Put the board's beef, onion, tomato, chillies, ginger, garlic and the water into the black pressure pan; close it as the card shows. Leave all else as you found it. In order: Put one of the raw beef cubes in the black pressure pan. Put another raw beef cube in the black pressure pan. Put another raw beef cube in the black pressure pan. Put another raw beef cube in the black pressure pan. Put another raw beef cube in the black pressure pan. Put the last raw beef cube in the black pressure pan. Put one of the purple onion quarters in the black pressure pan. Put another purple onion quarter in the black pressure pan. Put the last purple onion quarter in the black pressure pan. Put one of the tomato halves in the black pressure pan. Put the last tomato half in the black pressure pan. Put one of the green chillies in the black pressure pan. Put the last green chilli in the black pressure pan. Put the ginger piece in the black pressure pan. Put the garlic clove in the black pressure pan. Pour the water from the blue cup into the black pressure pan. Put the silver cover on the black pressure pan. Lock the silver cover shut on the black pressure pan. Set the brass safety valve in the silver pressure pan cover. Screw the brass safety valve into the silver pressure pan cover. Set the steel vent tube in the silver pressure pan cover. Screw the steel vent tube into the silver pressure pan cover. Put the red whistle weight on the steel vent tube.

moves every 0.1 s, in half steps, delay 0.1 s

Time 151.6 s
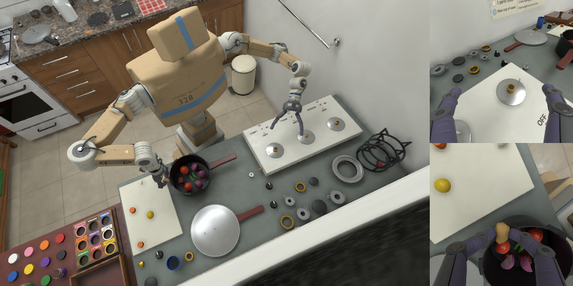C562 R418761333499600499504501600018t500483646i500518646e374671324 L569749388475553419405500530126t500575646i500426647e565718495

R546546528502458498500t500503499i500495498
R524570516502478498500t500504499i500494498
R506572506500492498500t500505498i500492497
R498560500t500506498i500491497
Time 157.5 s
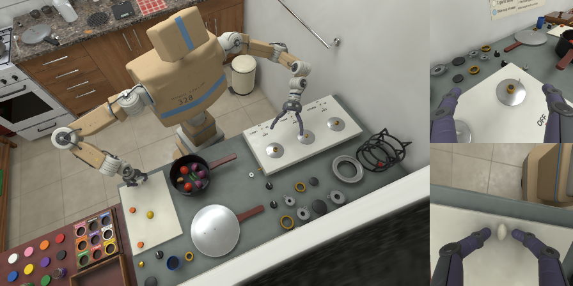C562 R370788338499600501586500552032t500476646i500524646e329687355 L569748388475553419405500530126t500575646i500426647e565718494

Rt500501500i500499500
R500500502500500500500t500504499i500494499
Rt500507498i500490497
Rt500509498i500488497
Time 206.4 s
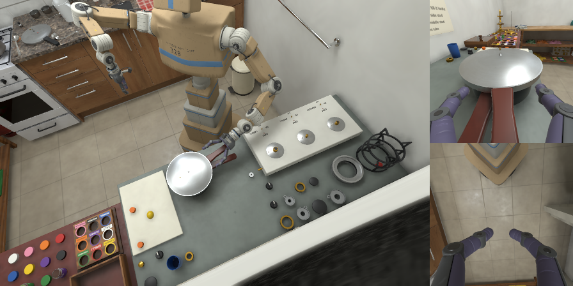C562 R347741465500600500527500404025t500479646i500520647e322654510 L473764364423535447443498582117t500567646i500433647e558732448

L540484512522510480500
L542490512524510478500t500502500
L540492512524510478500t500499500
L542492512524510478500
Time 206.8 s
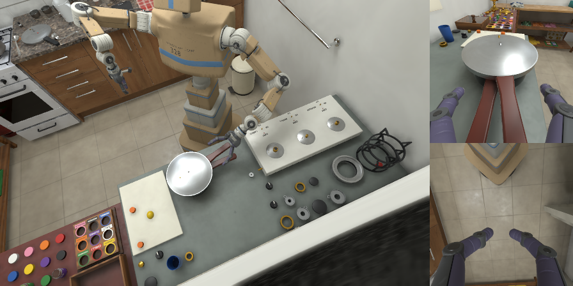C562 R347741465500600500527500404025t500479646i500520647e322654510 L481762367427555459448493585123t500570646i500431647e563721442

L542492512526510478500t500499500
L540490514526510478500
L538490512522510480500
L528494510518508484500
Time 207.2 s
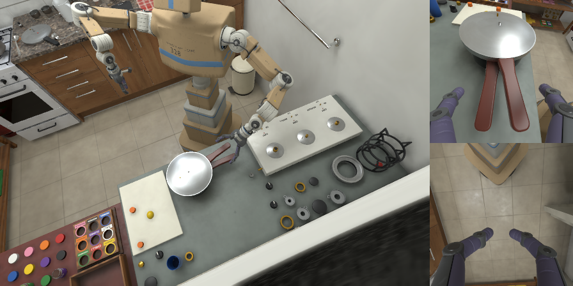C562 R347741465500600500527500404025t500479646i500520647e322654510 L491762369434571475452485586122t500569646i500431647e562712434

L518494508512506490500
hold
hold
L498498504500500498500
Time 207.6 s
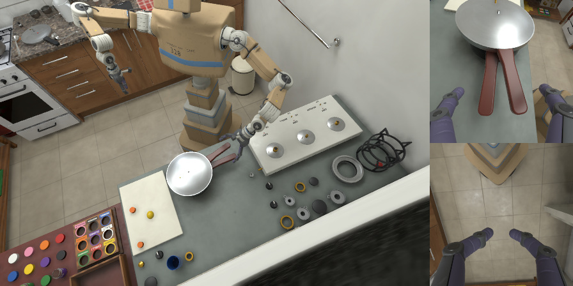C562 R347741465500600500527500404025t500479646i500520647e322654511 L493761370437575481453483587122t500569646i500431647e560710431

hold
hold
hold
hold
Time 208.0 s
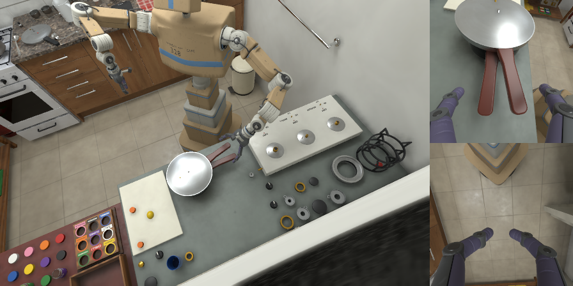C562 R347741465500600500527500404025t500479646i500520647e322654511 L493762370437576481453483587122t500569646i500431647e560710431

L496508506500498500500
L494524508500496500500
L494538508500496500500
L496546506500496500500
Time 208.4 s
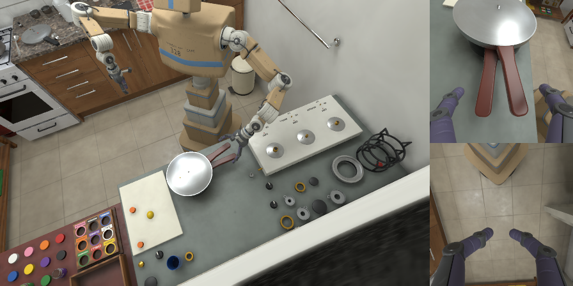C562 R347741465500600500527500404025t500479646i500520647e322654511 L492767371438576480452483586122t500569646i500431647e560713432

L498540504
L500530504
L500516504
hold
